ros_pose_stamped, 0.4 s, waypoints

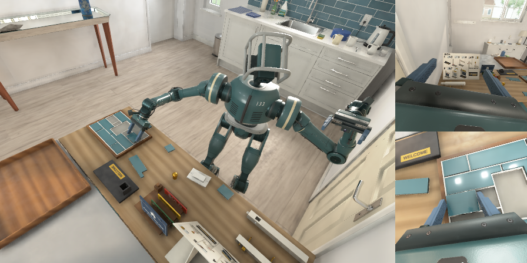R 447 -538 47, 59 -17 -79, -28 -96 0, 72. L 323 380 455, 95 -32 -7, -32 -93 -18, 110. Base. Camera 1057 99 936, -66 -26 -70, -45 89 9
right_pose: {position: {x: 0.4474, y: -0.5382, z: 0.0465}, orientation: {x: 0.936, y: -0.132, z: 0.324, w: 0.046}}
right_gripper: {position: 0.0721}
left_pose: {position: {x: 0.3233, y: 0.3800, z: 0.4553}, orientation: {x: 0.708, y: -0.183, z: 0.680, w: 0.048}}
left_gripper: {position: 0.1100}
base: {forward: 0.0000, left: 0.0000, turn_left: 0.000}

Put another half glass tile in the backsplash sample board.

right_pose: {position: {x: 0.4480, y: -0.5374, z: 0.0382}, orientation: {x: 0.936, y: -0.132, z: 0.324, w: 0.046}}
right_gripper: {position: 0.0631}
left_pose: {position: {x: 0.3232, y: 0.3800, z: 0.4553}, orientation: {x: 0.708, y: -0.183, z: 0.680, w: 0.048}}
base: {forward: 0.0000, left: 0.0001, turn_left: 0.000}
